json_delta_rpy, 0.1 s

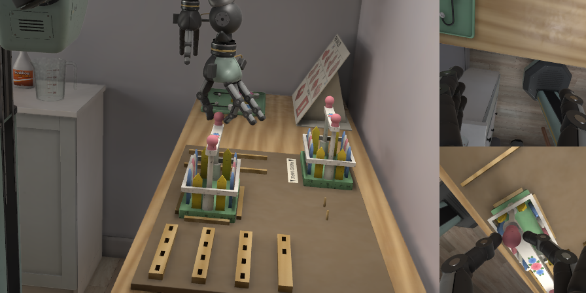R 501 -170 201, 0 -1 -100, 86 -52 1, 28, tips 0 -24 145, 23 103 129, 0 22 147, -23 102 129. L 407 426 228, 0 0 -100, 0 -100 0, 126, tips 0 76 145, 23 -74 147, 0 -74 147, -23 -74 147. Base. Camera 451 -1675 631, 4 95 -32, 100 -2 7

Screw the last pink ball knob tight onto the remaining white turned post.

{"right": {"rotation": {"roll": 0.0, "pitch": 0.0, "yaw": -1.2}, "grip": 0.16, "thumb": {"thumb_x": 0.0, "thumb_y": 1.8, "thumb_z": 0.0}, "middle": {"middle_x": 0.0, "middle_y": -1.6, "middle_z": 0.0}}}
